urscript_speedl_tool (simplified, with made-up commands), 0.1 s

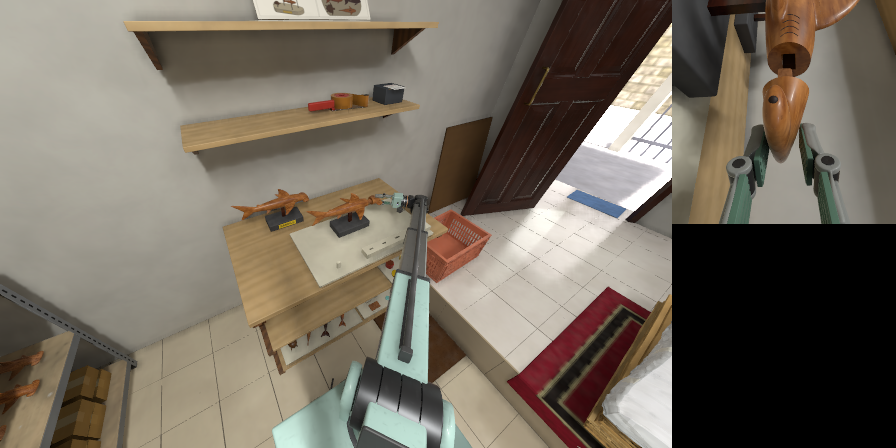R 233 733 1028, -98 3 20, -2 -100 3, 26. Base. Camera 877, 0 67 74, 100 0 0

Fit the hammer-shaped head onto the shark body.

speedl(in_tool([0.008, 0.003, 0.009, -0.06, 0.05, 0.00]), a=5)
rq_move(255)
set_base([0.000, 0.000, 0.00])
